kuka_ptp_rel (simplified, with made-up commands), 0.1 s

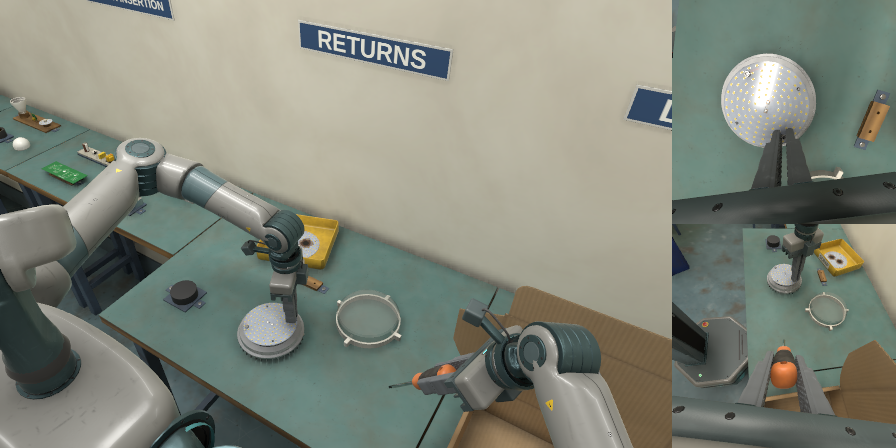R joints 99 89 -79 126 -58 77 -36, 421 -349 272, 15 55 -82, 97 -26 0, 32. L joints 94 22 -105 107 -91 76 -160, 543 46 58, 0 0 -100, 91 42 0, 8. Torso joints 664. Base. Camera -49 -470 968, 65 42 -63, 54 -84 -1

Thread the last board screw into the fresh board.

R: GRIP(0.0)
L: GRIP(0.0)
